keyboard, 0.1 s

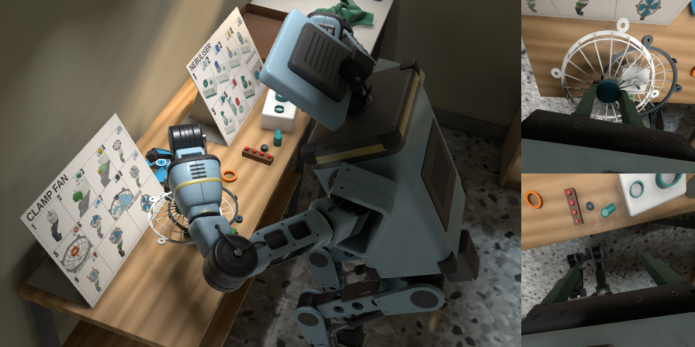R 238 1077 1504, 0 100 0, 33 0 95, 110. L -99 1106 1061, 0 100 0, 49 0 87, 39. Base. Camera 1303, 5 68 73, 100 -8 0

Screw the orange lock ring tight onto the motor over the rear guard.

L> x39 B -1 16 0.9
